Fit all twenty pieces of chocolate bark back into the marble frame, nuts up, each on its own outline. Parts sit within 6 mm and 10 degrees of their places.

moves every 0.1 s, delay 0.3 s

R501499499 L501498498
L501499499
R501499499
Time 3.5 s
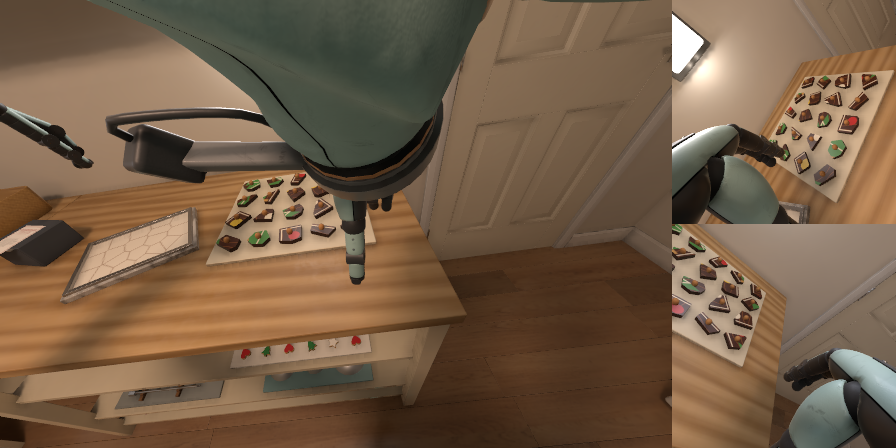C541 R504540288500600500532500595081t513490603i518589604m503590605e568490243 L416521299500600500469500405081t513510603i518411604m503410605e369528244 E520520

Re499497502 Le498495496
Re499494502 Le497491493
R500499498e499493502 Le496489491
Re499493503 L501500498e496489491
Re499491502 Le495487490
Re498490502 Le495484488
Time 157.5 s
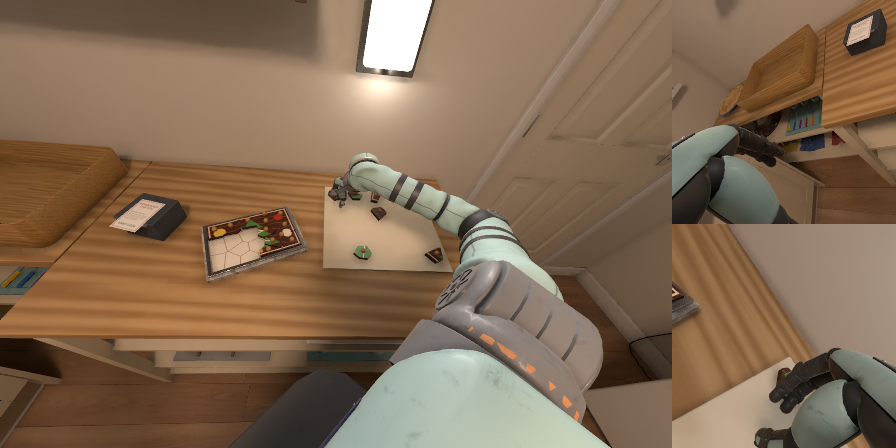C547 R519622389500600499473501596024t513522604i520557605m505558605e587581324 L371569216500600500567500426081t513510603i518411604m503410605e409536128 E458542

R540500531501514499500
R539502531501514500500
R536505529501513499500
R530508524501511499500
R523511518500508499500
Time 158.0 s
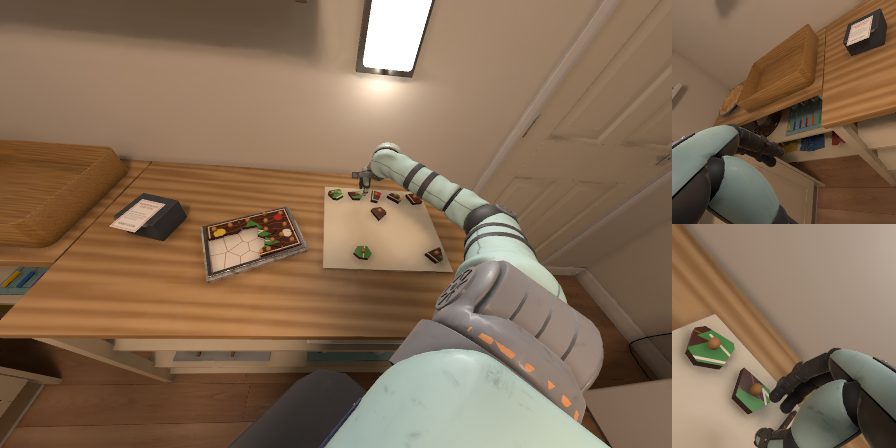C547 R541623407499600500500500600024t513522604i520557605m505558605e587578324 L371569216500600500567500426081t513510603i518411604m503410605e409536128 E458542

R516511512500505500500
R508510506501503500500
R503507502
hold
hold
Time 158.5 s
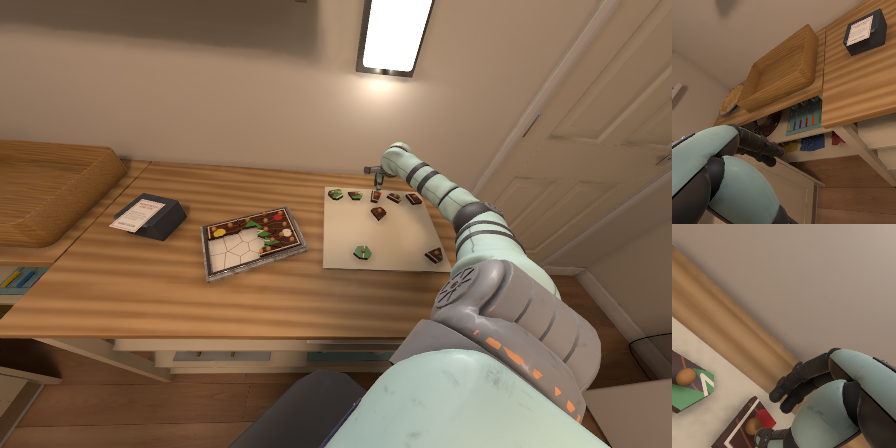C547 R553629416499600499513501599024t513522604i520557605m505558605e582580326 L371569216500600500567500426081t513510603i518411604m503410605e409536128 E458542

hold
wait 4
R499498499
hold
hold
hold
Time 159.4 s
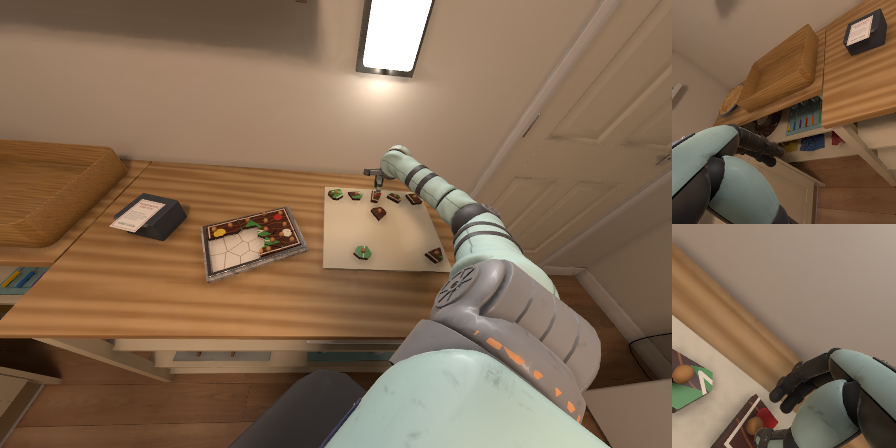C547 R553630417500600500514500599024t513522604i520557605m505558605e582581326 L371569216500600500567500426081t513510603i518411604m503410605e409536128 E458542

R501504499
R501510498
R501511498
R501509499
R501507499
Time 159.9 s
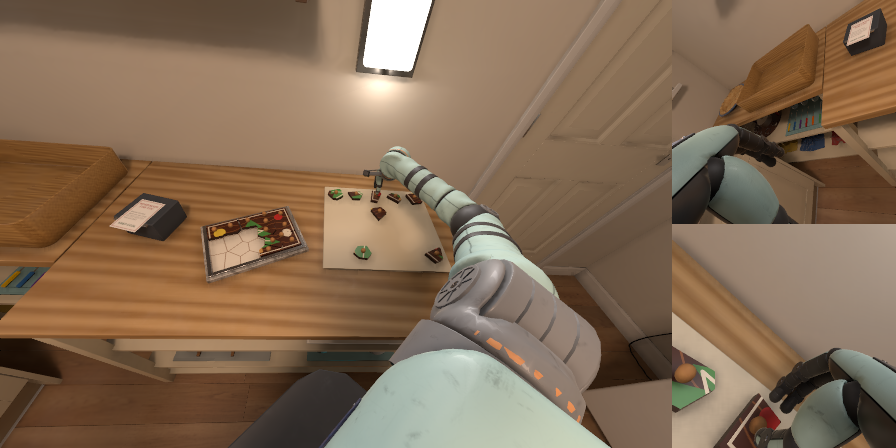C547 R553633416500600500514500599024t513522604i520557605m505558605e582582326 L371569216500600500567500426081t513510603i518411604m503410605e409536128 E458542

R500504499
hold
hold
Rt500501500i500498500m500498500
Rt500503500i500496500m500495500
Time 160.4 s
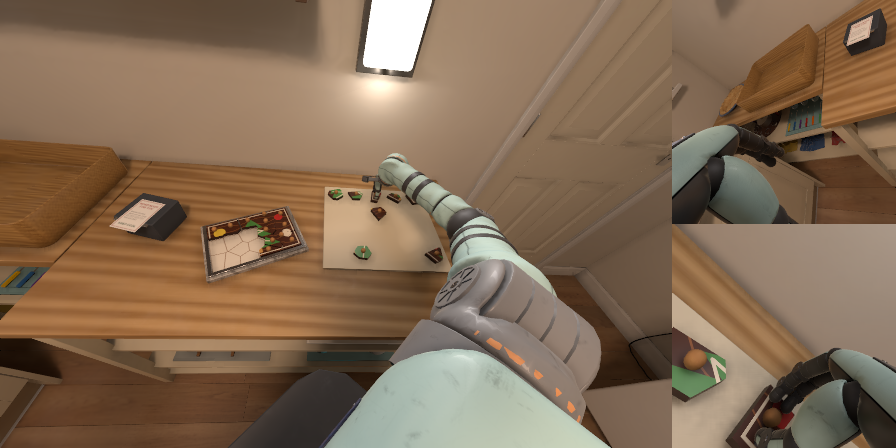C547 R553636416500600500514500599024t513522604i520557605m505558605e581583326 L371569216500600500567500426081t513510603i518411604m503410605e409536128 E458542

hold
Rt500503500i500495500m500495500
Rt500503500i500495500m500495500
Ri500495500m500495500
Rt500503500i500495500m500496500
Rt499500500i499499500m501500500
Rt500504499i499499499m500499499
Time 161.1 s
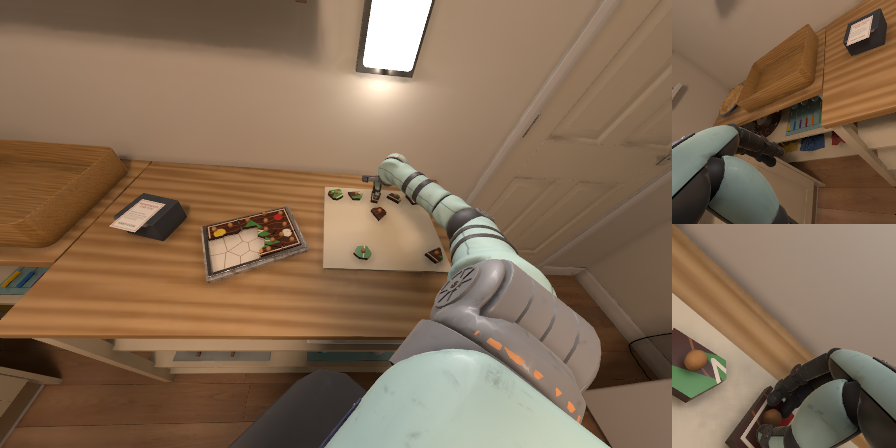C547 R553636416500600500514500599014t513525604i520552605m505551605e581583326 L371569216500600500567500426081t513510603i518411604m503410605e409536128 E458542

Rt500508497i499497498m500497498
Rt501509497
R501494500t501509498i499495499m500496498
R500487499t500507498
R498479497
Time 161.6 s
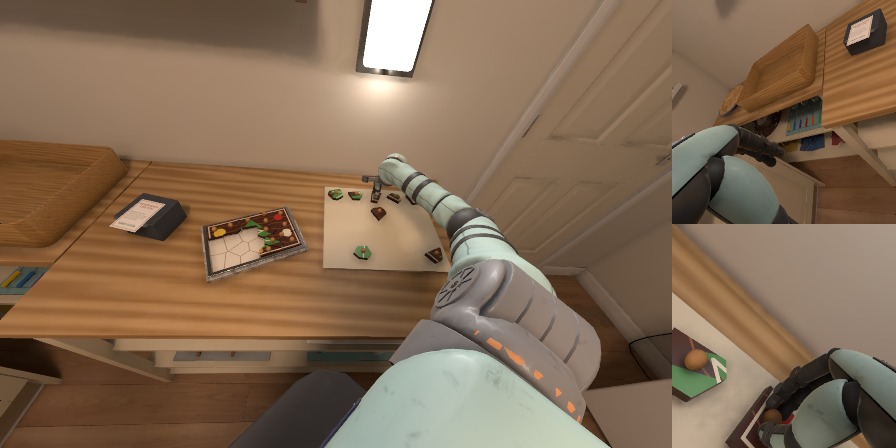C547 R553636416500600500514500599009t513528604i520549605m505549605e581583326 L371569216500600500567500426081t513510603i518411604m503410605e409536128 E458542

R496474495t500508498m500495498
R487474490500498500500
R478478484500496500500
R469485478500495500500
R462492474499494500500
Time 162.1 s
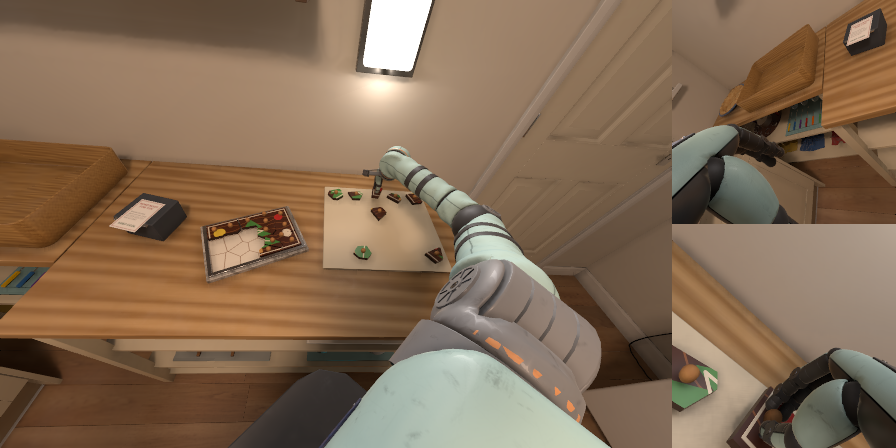C547 R551628415500600500513500599008t513528604i519548605m506548604e584579326 L371569216500600500567500426081t513510603i518411604m503410605e409536128 E458542

R457496470499493500500
R454498468500493500500
R454499468500493500500
R454498469499493501500
R454499468499493501500
